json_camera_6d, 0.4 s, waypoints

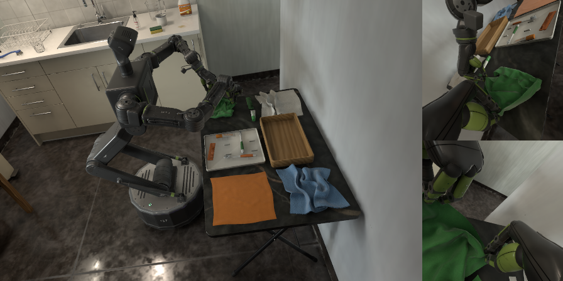R 127 -229 1697, 15 73 67, 41 -66 63, 0, tips 15 37 125, 24 48 125, 7 50 126, -10 43 56, -22 42 51. L -10 -286 1745, 14 73 67, -81 -30 50, 0, tips 14 -39 125, 24 -48 125, 7 -50 126, -10 -43 56, -22 -41 51. Base. Camera 1029, -15 -73 -66
{"right": {"position": [0.127, -0.229, 1.697], "rotation": [-0.901, -0.175, 0.398, 0.407, -0.662, 0.629], "gripper": 0.000, "thumb": [0.015, 0.037, 0.125], "index": [0.024, 0.048, 0.125], "middle": [0.007, 0.050, 0.126], "ring": [-0.010, 0.043, 0.056], "little": [-0.022, 0.042, 0.051]}, "left": {"position": [-0.010, -0.286, 1.745], "rotation": [-0.566, 0.610, -0.555, -0.813, -0.300, 0.499], "gripper": 0.000, "thumb": [0.014, -0.039, 0.125], "index": [0.024, -0.048, 0.125], "middle": [0.007, -0.050, 0.126], "ring": [-0.010, -0.043, 0.056], "little": [-0.022, -0.041, 0.051]}, "base": [0.000, 0.000, 0.000]}

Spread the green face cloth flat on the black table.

{"right": {"position": [0.124, -0.231, 1.679], "rotation": [-0.901, -0.175, 0.398, 0.407, -0.662, 0.629], "gripper": 0.000, "thumb": [0.017, 0.056, 0.119], "index": [0.021, 0.040, 0.122], "middle": [0.006, 0.042, 0.122], "ring": [-0.010, 0.043, 0.056], "little": [-0.021, 0.042, 0.051]}, "left": {"position": [-0.008, -0.293, 1.739], "rotation": [-0.566, 0.610, -0.555, -0.813, -0.300, 0.499], "gripper": 0.000, "thumb": [0.016, -0.058, 0.118], "index": [0.022, -0.041, 0.122], "middle": [0.005, -0.041, 0.122], "ring": [-0.010, -0.042, 0.056], "little": [-0.021, -0.041, 0.051]}, "base": [0.000, 0.000, 0.000]}
